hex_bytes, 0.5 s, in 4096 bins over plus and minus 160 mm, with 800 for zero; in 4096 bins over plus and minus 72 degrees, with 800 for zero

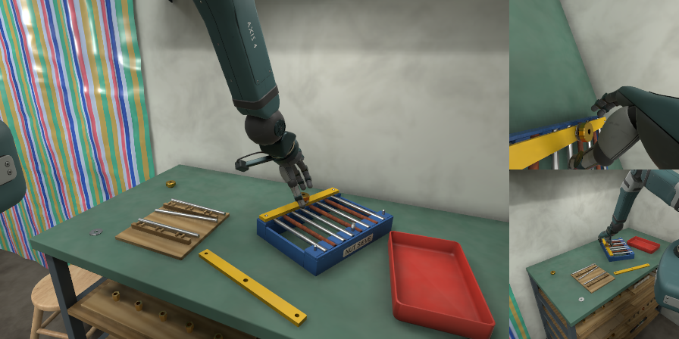R 119 320 681, 41 91 -6, 24 -5 97, 81, tips 15 -1 124, 24 94 125, 6 95 125. Base. Camera 393, 0 36 93, 100 0 0

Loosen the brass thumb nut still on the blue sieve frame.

7C186180F83692E9952867F9814806800800800800800800800800800
